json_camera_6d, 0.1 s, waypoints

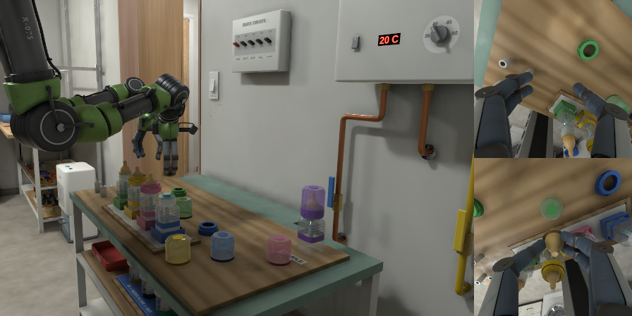R -201 30 1114, -2 98 18, 30 18 -94, 21, tips 0 -19 145, 12 19 146, -12 20 146. L -315 -12 1354, -3 98 18, 87 11 -48, 63, tips 0 40 145, 12 -39 146, -12 -39 147. Base. Camera 400, 2 -98 -18
{"right": {"position": [-0.201, 0.030, 1.114], "rotation": [0.955, -0.037, 0.295, 0.297, 0.181, -0.938], "gripper": 0.021, "thumb": [0.000, -0.019, 0.145], "index": [0.012, 0.019, 0.146], "middle": [-0.012, 0.020, 0.146]}, "left": {"position": [-0.315, -0.012, 1.354], "rotation": [0.491, -0.145, 0.859, 0.871, 0.112, -0.478], "gripper": 0.063, "thumb": [0.000, 0.040, 0.145], "index": [0.012, -0.039, 0.146], "middle": [-0.012, -0.039, 0.147]}, "base": [0.000, 0.000, 0.000]}

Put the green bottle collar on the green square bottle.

{"right": {"position": [-0.191, 0.025, 1.046], "rotation": [0.962, -0.031, 0.271, 0.272, 0.172, -0.947], "gripper": 0.008, "thumb": [0.000, -0.012, 0.143], "index": [0.012, 0.014, 0.145], "middle": [-0.012, 0.015, 0.144]}, "left": {"position": [-0.254, 0.021, 1.357], "rotation": [0.519, -0.146, 0.842, 0.854, 0.111, -0.508], "gripper": 0.062, "thumb": [0.000, 0.041, 0.145], "index": [0.012, -0.040, 0.146], "middle": [-0.012, -0.040, 0.147]}, "base": [0.000, 0.000, 0.000]}
